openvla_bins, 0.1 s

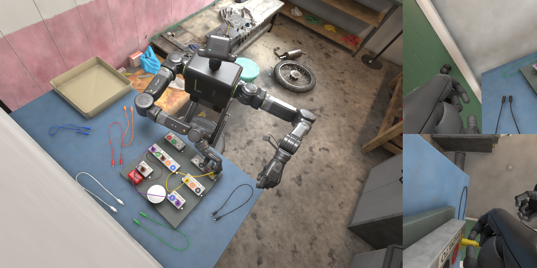R 55 206 1109, -11 99 7, 99 11 0, 0, tips 15 36 106, 18 57 109, 7 45 63, -10 43 56, -22 42 51. L 248 220 983, -45 66 60, 31 -51 80, 11, tips 17 -29 106, 18 -65 108, 6 -43 74, -10 -40 66, -22 -39 60. Base. Camera 1103, 13 -51 -85

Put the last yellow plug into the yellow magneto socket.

129 127 126 128 128 128 0 128 128 128 128 128 128 128 128 128 128 128 128 128 128 128 128 128 128 128 128 128 28 128 128 128 128 128 128 128 128 128 128 128 128 128 128 128 128 128 128
